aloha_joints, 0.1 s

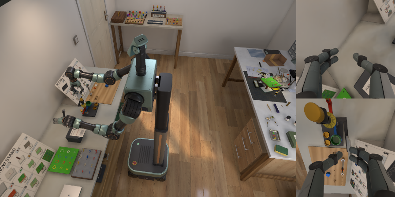R joints 54 -10 52 -6 -106 1, 657 -145 215, 0 0 -100, 100 9 0, 16, tips 0 -16 145, 12 17 146, -12 16 146. L joints 22 0 87 24 -61 24, 696 156 199, 71 -36 -60, -68 -55 -48, 36, tips 0 27 145, 12 -26 147, -12 -26 147. Torso joints 855. Base. Camera -106 868 1384, 9 -66 -75, -99 -13 0
[0.385, 0.005, 1.516, 0.425, -1.072, 0.423, 0.28, 0.000, 0.027, 0.145, 0.012, -0.026, 0.147, -0.012, -0.026, 0.147, 0.942, -0.172, 0.901, -0.108, -1.843, 0.022, 0.12, 0.000, -0.016, 0.145, 0.012, 0.017, 0.146, -0.012, 0.016, 0.146, 0.855, 0.000, 0.000, 0.000]

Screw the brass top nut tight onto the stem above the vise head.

[0.387, 0.005, 1.514, 0.426, -1.071, 0.422, 0.29, 0.000, 0.027, 0.145, 0.012, -0.025, 0.147, -0.012, -0.027, 0.146, 0.942, -0.172, 0.902, -0.108, -1.842, 0.022, 0.03, 0.000, -0.012, 0.144, 0.012, 0.013, 0.145, -0.012, 0.013, 0.145, 0.855, 0.000, 0.000, 0.000]
